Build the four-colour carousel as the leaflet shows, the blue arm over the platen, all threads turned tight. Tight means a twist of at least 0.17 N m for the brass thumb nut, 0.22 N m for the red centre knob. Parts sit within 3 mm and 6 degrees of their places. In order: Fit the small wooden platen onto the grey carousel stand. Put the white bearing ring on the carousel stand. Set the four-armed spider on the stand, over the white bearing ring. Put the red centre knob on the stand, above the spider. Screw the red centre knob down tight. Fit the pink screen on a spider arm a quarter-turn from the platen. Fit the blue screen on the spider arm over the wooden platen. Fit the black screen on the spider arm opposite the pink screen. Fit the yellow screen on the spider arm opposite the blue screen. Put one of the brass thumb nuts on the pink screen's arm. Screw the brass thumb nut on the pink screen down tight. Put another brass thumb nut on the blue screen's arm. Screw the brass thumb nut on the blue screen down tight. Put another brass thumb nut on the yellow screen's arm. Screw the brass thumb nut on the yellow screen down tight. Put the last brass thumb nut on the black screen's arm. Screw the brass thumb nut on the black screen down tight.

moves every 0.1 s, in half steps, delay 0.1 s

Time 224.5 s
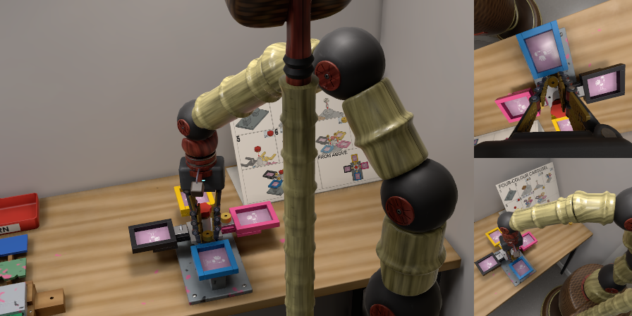C533 R469738547500600499400500504023e534612487

R503496497
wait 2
R503496497500502500510
R503496497500502500509
hold
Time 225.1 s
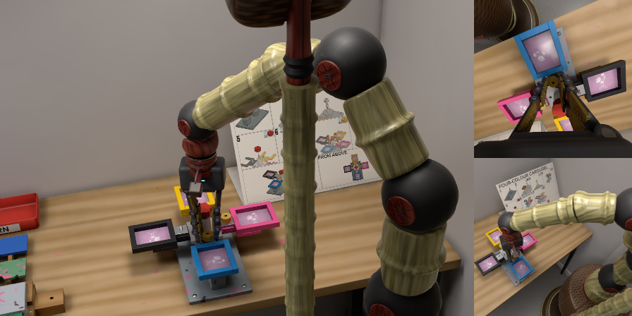C533 R469738547499600500400499508023e534612487

hold
hold
hold
R503498500500490500500
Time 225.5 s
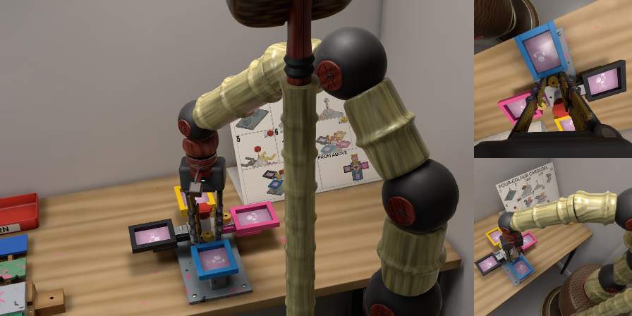C533 R469738547499600500400499509032e534612487

R503498500500472500500
R501496499501450499500
R501496499501428499500
R501496499500416500500
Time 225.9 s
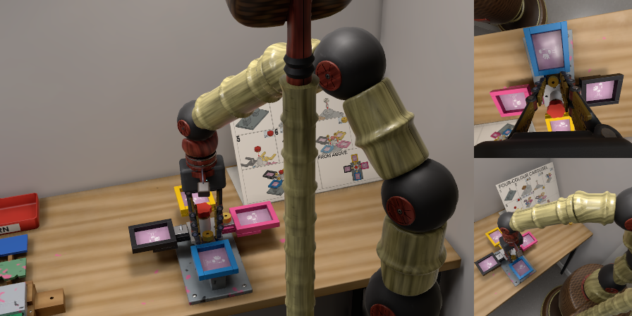C533 R469738547500600500402500481032e534612487

R503496500500412500500
R503496500500418500500
R503496500500434500500
R501496499500456500483
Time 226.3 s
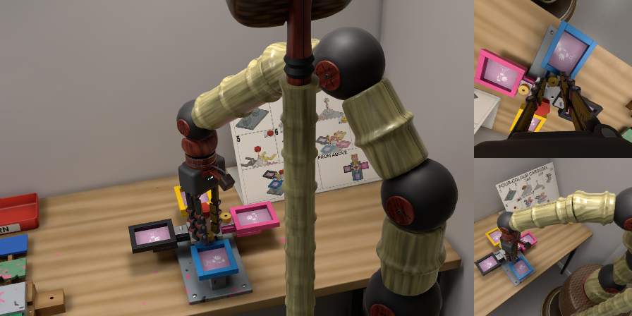C533 R469738548500600499432500427032e534612487

hold
R503498497500496500500
hold
hold
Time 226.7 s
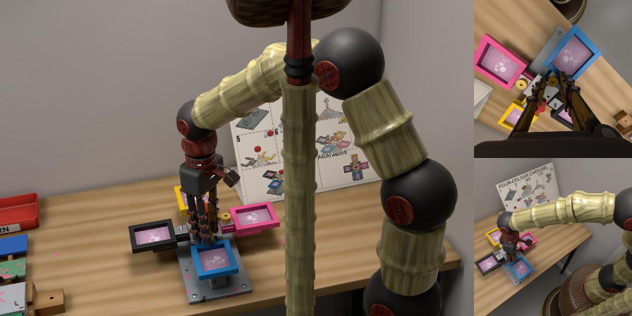C533 R469738547500600499443500418028e534612487

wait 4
R501496499500500500490
hold
hold
hold
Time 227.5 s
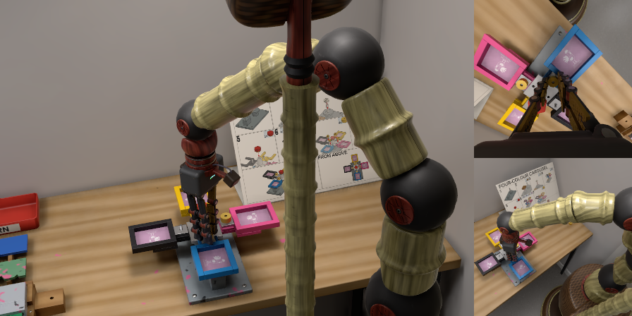C533 R469738548501600499443500418022e534612487

hold
hold
hold
R501496499501512501500
R501496499501524501500
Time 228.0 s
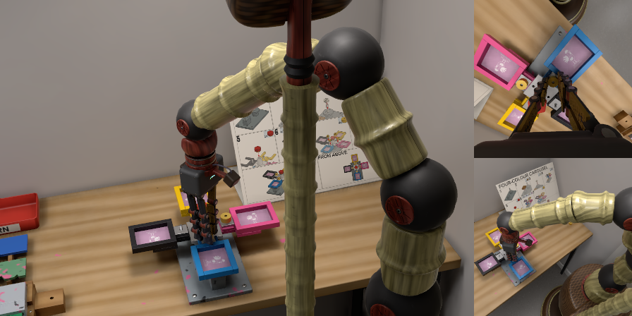C533 R469738548501600499443500418022e534612487

R501496499500528500500
R501496499500526500500
R501496499500520500500
R501496499500514500500
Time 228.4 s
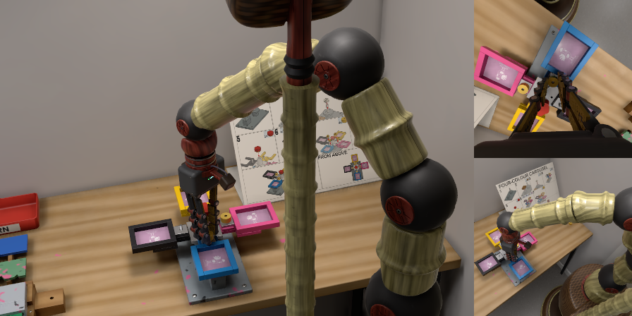C533 R469738547501600499429500430023e534612487

R501496499500496500500
hold
hold
hold
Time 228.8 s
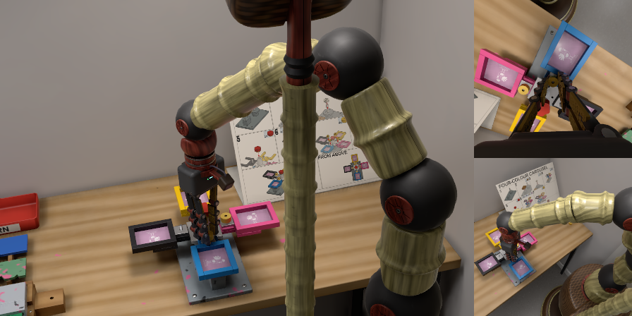C533 R469738547501600499428500431023e533613487

hold
R503496497501504501500
R503496497501510501500
R503496497500514500500
R501496499500514500500
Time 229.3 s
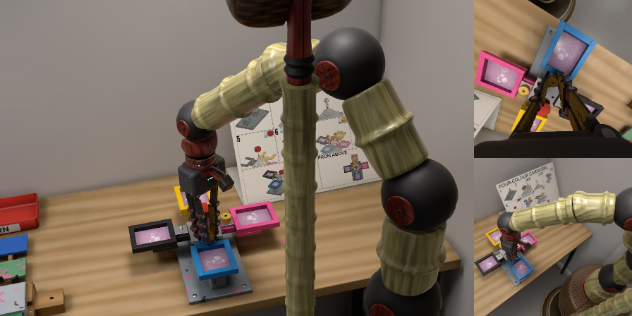C533 R469738547500600500425500434023e534612487

hold
R501496499500504500500
hold
hold
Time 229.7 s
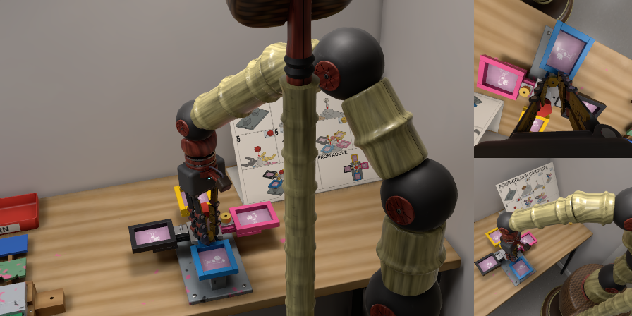C533 R469738547501600499422500437023e534612487

R503496497500502500510
R503496497500502500509
hold
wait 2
R503498500
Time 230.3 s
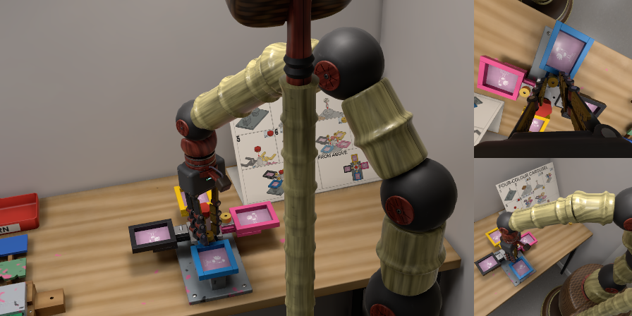C533 R469738547501600499422500437032e534612487

hold
hold
hold
R503486497
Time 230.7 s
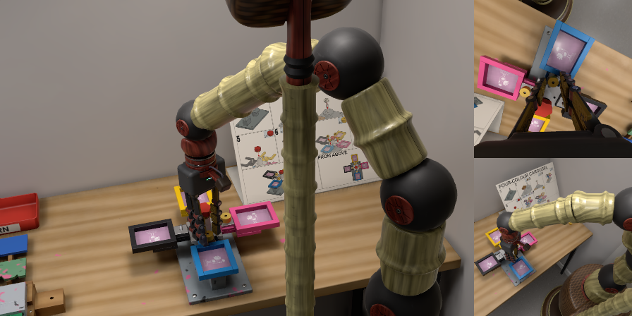C533 R469738548501600499422500438032e534612487

R506474500
R517458506501500501500
R534450511503500503500
R561454521507500507500
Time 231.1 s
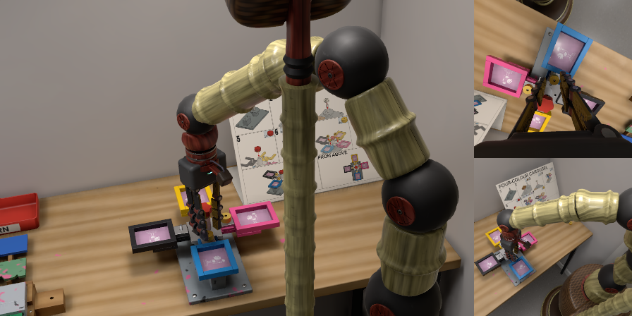C533 R470733548501600500422500438032e536611485

R581464529513500510509
R591478536520502514500
R592490537526502514500
R594500539528502511500
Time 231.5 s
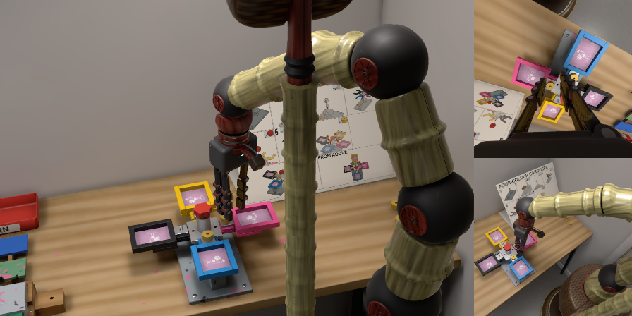C533 R486726555492599509421499438032e549608476

R594504539530502510500
R596508539525502505500
R601512540521502498500
R602516542514502494500
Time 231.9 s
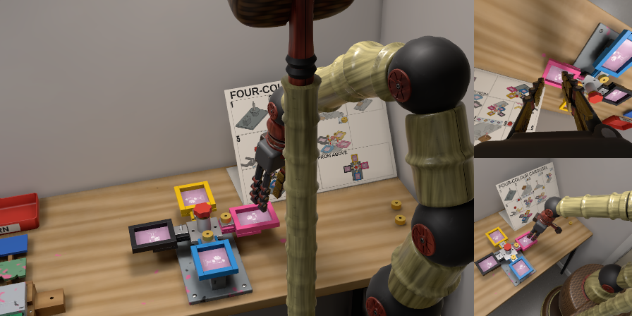C533 R506727563484595528421505439041e558608464

R604520540507504490500
R604520540504504487500
R602522539504504487500
R602524539500504489500
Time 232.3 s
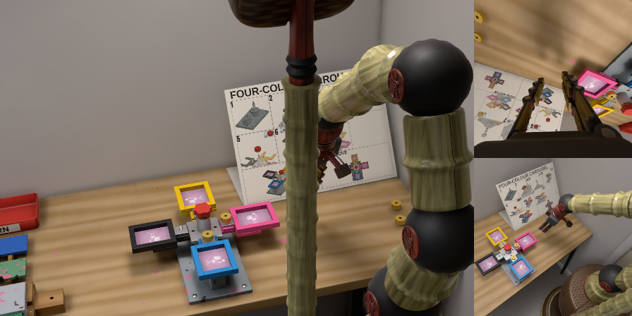C533 R528731573489593534420512441041e558609465

R601526537494502489500
R601528537486502489500
R599528536477504489500
R595528535472502492500
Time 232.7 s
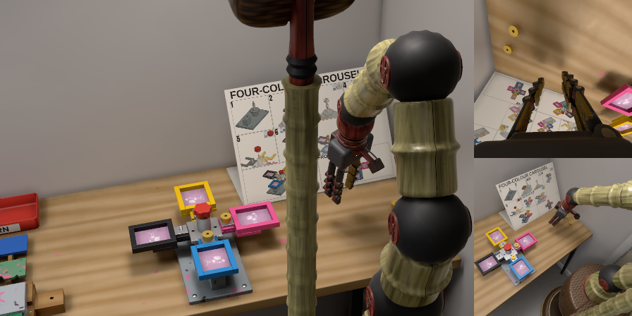C533 R549737581496595530420515442041e557609476

R594530533470502493500
R594532533472502497500
R592534532476502499500
R579536528483502500500
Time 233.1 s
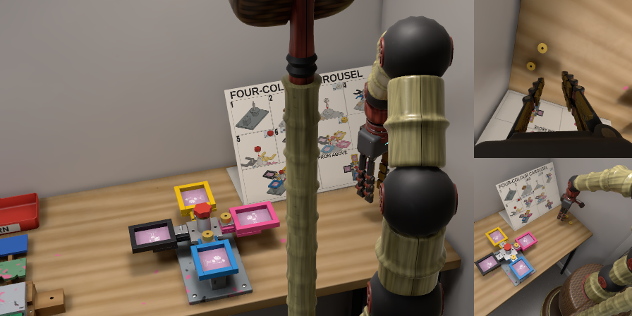C533 R569744589499600509420504440041e561614498

R561534521490500499500
R538526512
R518518504
R506508500
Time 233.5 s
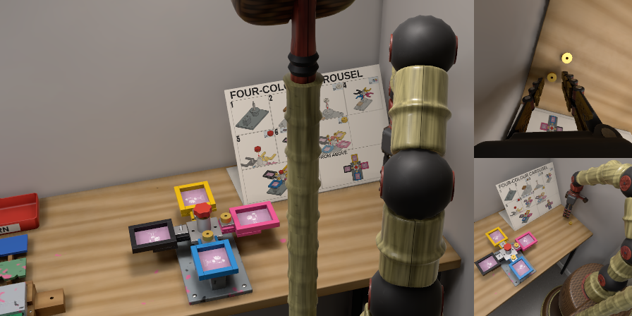C533 R583751594499600499420498440041e567619512

hold
hold
hold
hold
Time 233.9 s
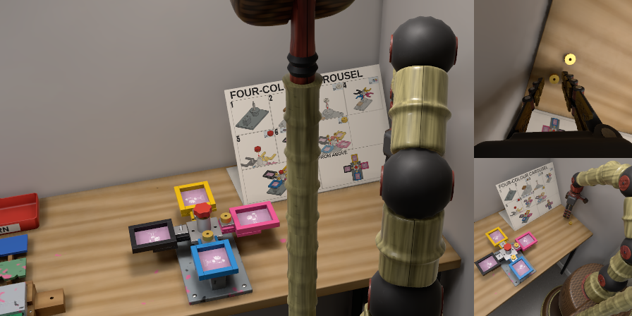C533 R584753595499600500420499440041e567620512

hold
R497498497
hold
hold
hold
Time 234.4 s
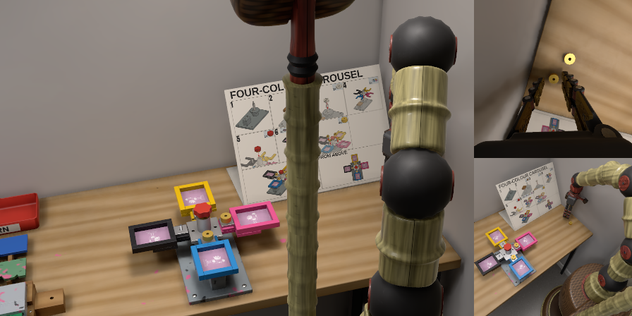C533 R583753594500600500420500440041e567620512

R500502497
R499506499500502500500
R497514497
R499518496500502500500
R499514496
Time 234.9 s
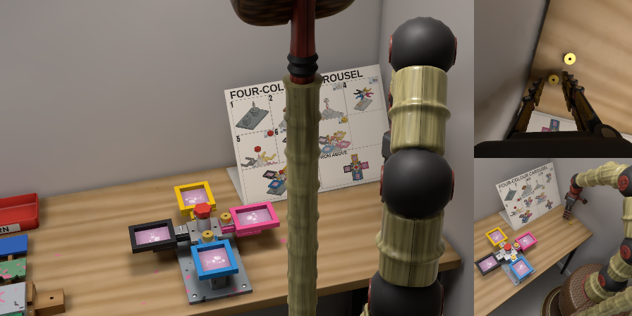C533 R583755594500600500419499441041e567621514

R499508499
hold
R500498497
R500496497500500500474
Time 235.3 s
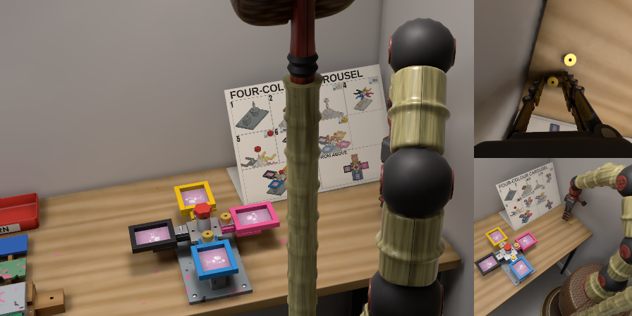C533 R583758594500600499419499442041e568622515

hold
hold
hold
hold
hold
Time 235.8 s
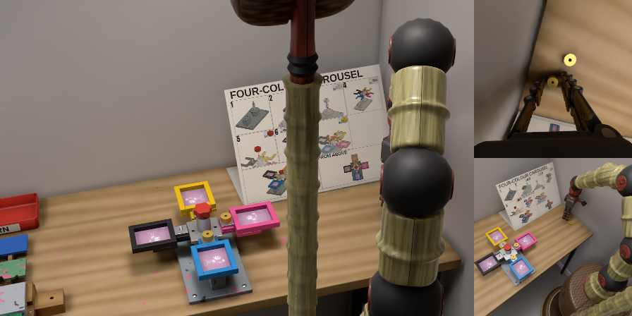C533 R583758594500600499419499442034e568622515

hold
hold
hold
hold
R497486497500500500490
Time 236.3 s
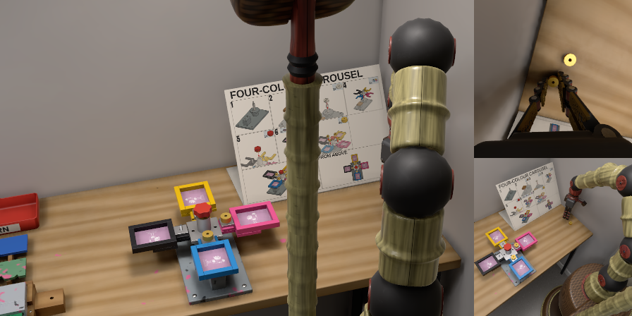C533 R583758594500600499419499442023e568622515

R490476496
R470464493503500500500
R446456489507500499500
R424450486516500498500
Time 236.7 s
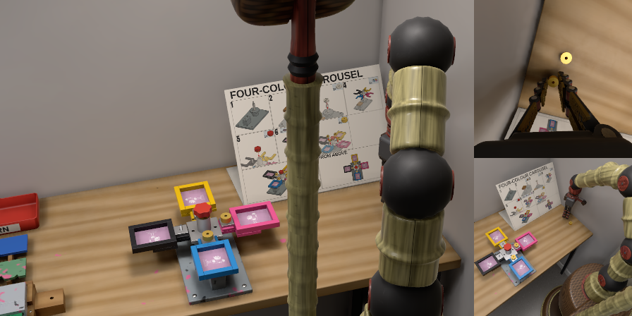C533 R580754594500600500419500442022e566619512

R409448484523502500500
R404450484527502501500
R404454484530500504500
R405456485528500508500
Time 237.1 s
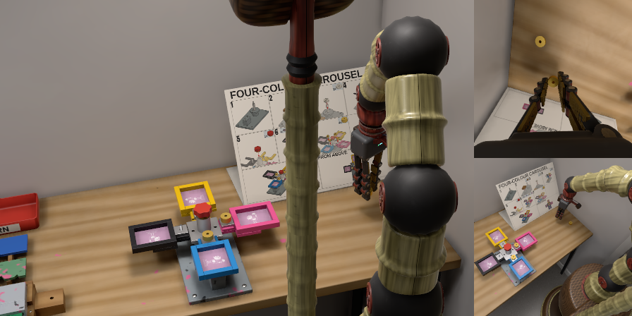C533 R561743591501599516418510443022e558613495

R402456485526500511500
R399458482518500513500
R398460481510498513500
R397460482504498513500
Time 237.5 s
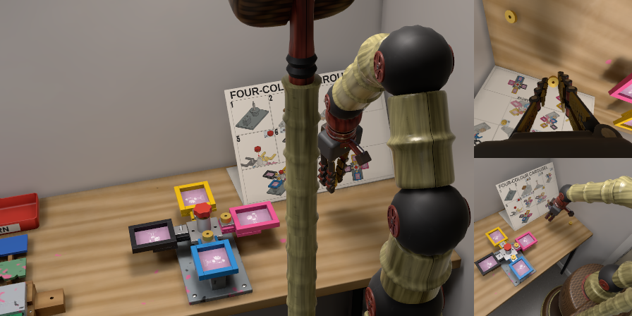C533 R540735587496594534417516446022e556610478

R395462481499498513500
R395462481496498513500
R395464481494500511500
R394468480489500509500
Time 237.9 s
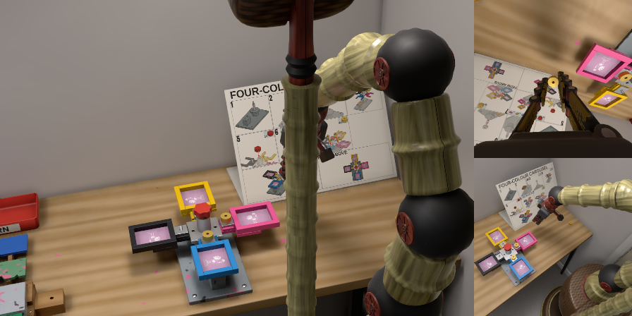C533 R517727583489593535416510446022e555609474

R394472480482498504500
R397474482475498497500
R401480481469500492500
R401488481469502489500
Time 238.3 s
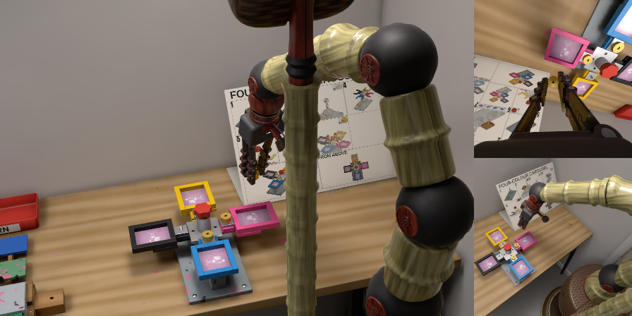C533 R493721579488596524416503445022e549608480

R402496480472502489500
R408508479477500489500
R419522482483500492500
R442540488
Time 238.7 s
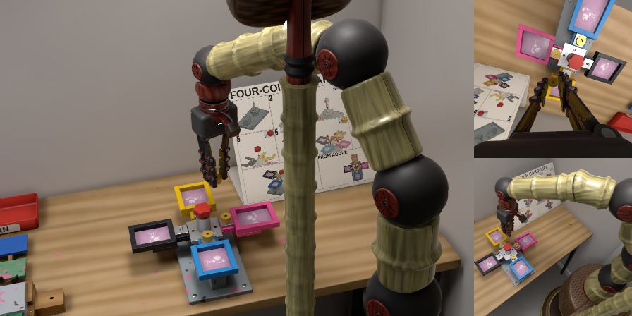C533 R472720575498600504416500446022e534612495

R467550493497500500500
R489542494
R500528497
R501514499
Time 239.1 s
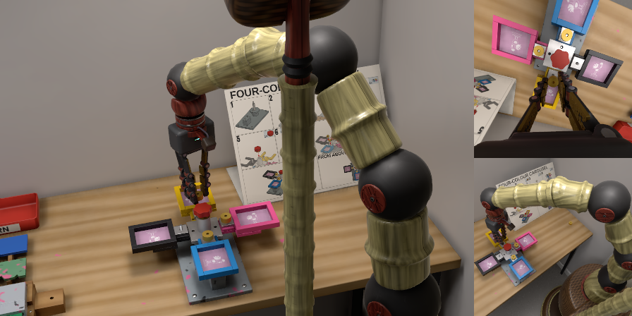C533 R463730573500600499416500446022e526617501

R501506499
R501502499
hold
hold
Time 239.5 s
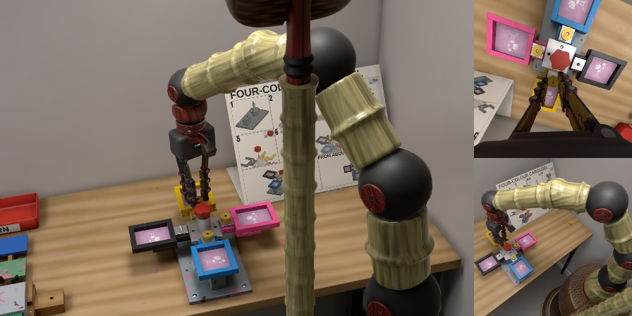C533 R463733573500600499416500446022e526618502

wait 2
R504496499
hold
R504496499
hold
